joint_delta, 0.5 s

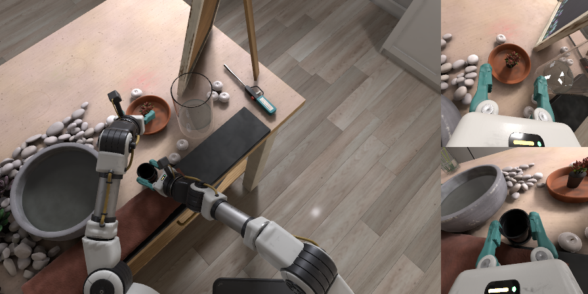R joints -44 51 10 68 -53 -9 -138, 486 381 79, 45 82 -36, 88 -48 0, 46. L joints 68 80 107 73 88 -61 9, 631 414 156, 75 1 -66, 2 -100 0, 72. Torso joints 591. Camera 197 164 944, 40 1 -92, 2 -100 0

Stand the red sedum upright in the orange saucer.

R480513466497533482488491 L498501500497500500498500
